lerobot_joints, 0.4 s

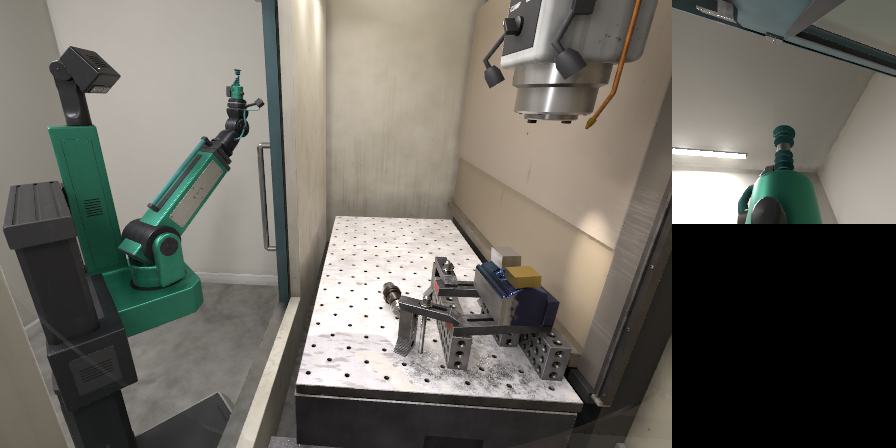R joints -17 129 4 4 0 43 90, 435 116 1648, 12 4 99, 95 29 -13, 40. Torso joints 647. Camera -143 -1086 1556, 61 71 -35, 76 -65 1
{"j1.pos": -16.7, "j2.pos": 129.4, "j3.pos": 4.4, "j4.pos": 4.4, "j5.pos": -0.2, "j6.pos": 43.4, "j7.pos": 90.5, "grip.pos": 100, "t1.pos": 646.6}

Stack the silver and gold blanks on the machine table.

{"j1.pos": -10.1, "j2.pos": 135.5, "j3.pos": 4.1, "j4.pos": 4.1, "j5.pos": 0.0, "j6.pos": 52.4, "j7.pos": 89.8, "grip.pos": 100, "t1.pos": 646.6}
